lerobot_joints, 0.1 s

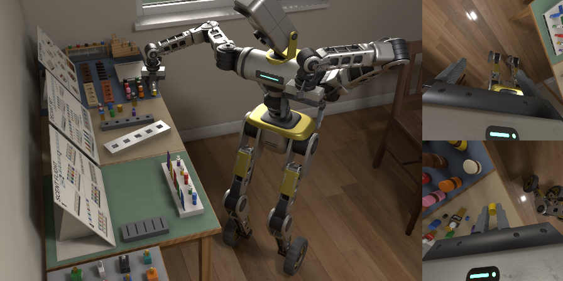R joints 93 139 -106 98 -95 76 108, 42 -630 880, 0 -1 -100, -53 85 -1, 17. L joints -16 136 44 111 138 -90 46, 337 222 1191, 0 0 -100, 0 -100 0, 110. Torso joints 419. Base. Camera 1532 627 2015, -68 -43 -60, -53 85 0
{"right_j1.pos": 92.9, "right_j2.pos": 138.6, "right_j3.pos": -105.7, "right_j4.pos": 98.0, "right_j5.pos": -94.6, "right_j6.pos": 76.4, "right_j7.pos": 108.2, "right_grip.pos": 15, "left_j1.pos": -15.9, "left_j2.pos": 136.4, "left_j3.pos": 43.8, "left_j4.pos": 110.6, "left_j5.pos": 138.0, "left_j6.pos": -89.9, "left_j7.pos": 45.5, "left_grip.pos": 100, "t1.pos": 418.7, "forward.pos": 0.0, "left.pos": 0.0, "turn_left.pos": 0.0}

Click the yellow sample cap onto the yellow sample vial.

{"right_j1.pos": 89.6, "right_j2.pos": 139.9, "right_j3.pos": -97.0, "right_j4.pos": 103.0, "right_j5.pos": -91.3, "right_j6.pos": 82.6, "right_j7.pos": 104.7, "right_grip.pos": 0, "left_j1.pos": -16.0, "left_j2.pos": 136.3, "left_j3.pos": 43.7, "left_j4.pos": 110.9, "left_j5.pos": 137.9, "left_j6.pos": -89.6, "left_j7.pos": 45.6, "left_grip.pos": 100, "t1.pos": 420.4, "forward.pos": 0.0, "left.pos": 0.0, "turn_left.pos": 0.0}
